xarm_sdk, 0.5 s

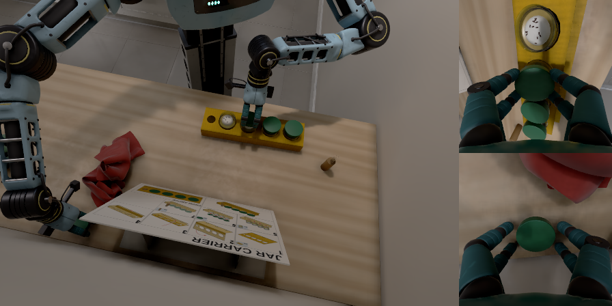R 454 -586 876, 5 -4 -100, 64 77 0, 61, tips 18 -39 131, 19 39 131, -19 39 131, -19 -39 131. L 331 -3 949, 24 -14 -96, -83 48 -28, 40, tips 19 27 130, 19 -29 131, -19 -29 131, -19 27 131. Base. Camera 691 -238 1648, -35 17 -92, 35 94 4
right.set_servo_cartesian([454.1, -586.5, 875.9, 179.9, 3.7, 140.2])
right.set_gripper_position(467)
right.move_thumb(18.5, -39.0, 131.4)
right.move_index(18.6, 38.7, 131.0)
right.move_middle(-18.6, 39.0, 131.5)
right.move_ring(-18.6, -38.7, 131.4)
left.set_servo_cartesian([331.1, -2.8, 948.7, -164.0, -0.1, -119.9])
left.set_gripper_position(302)
left.move_thumb(19.2, 26.6, 129.9)
left.move_index(18.6, -29.4, 130.8)
left.move_middle(-18.6, -29.2, 130.6)
left.move_ring(-18.6, 26.5, 130.5)
base.move(0.0, 0.0, 0.0)

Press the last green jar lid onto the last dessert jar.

right.set_servo_cartesian([454.1, -586.9, 873.9, 179.9, 3.9, 140.2])
right.set_gripper_position(471)
right.move_thumb(18.4, -38.9, 131.5)
right.move_index(18.6, 39.5, 131.0)
right.move_middle(-18.6, 39.3, 131.5)
right.move_ring(-18.6, -39.0, 131.4)
left.set_servo_cartesian([335.4, -5.1, 940.1, -178.8, -0.1, -119.9])
left.set_gripper_position(189)
left.move_thumb(18.1, -2.8, 118.1)
left.move_index(21.6, 17.4, 103.9)
left.move_middle(-15.6, 17.7, 103.6)
left.move_ring(-16.1, -18.6, 104.0)
base.move(0.0, -0.1, 0.0)
